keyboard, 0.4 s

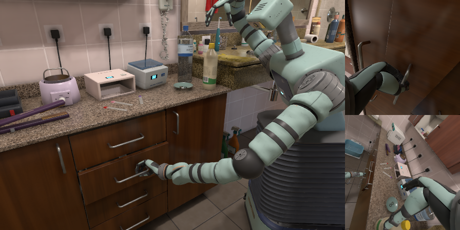R 200 28 1011, 0 100 0, -100 0 9, 81, tips 13 -10 103, 18 89 104, 3 90 105. L -144 620 759, -71 69 10, 55 64 -53, 0, tips 11 -36 104, 18 -39 103, 4 -48 104. Camera 673, 0 41 91, 100 1 0

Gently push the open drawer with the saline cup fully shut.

R> w1 L> a7 f1 w11 middle 0 -1 1
